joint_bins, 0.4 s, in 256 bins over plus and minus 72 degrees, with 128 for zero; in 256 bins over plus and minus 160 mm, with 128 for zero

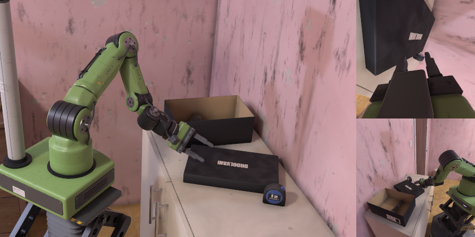R joints -7 59 -32 137 30 -41 -40, 357 -294 878, 39 -77 -50, 59 -21 78, 48. Torso joints 177. Camera -986 -923 1799, 77 42 -48, 51 -86 5

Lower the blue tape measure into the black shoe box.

164 113 135 113 96 135 45 130 128
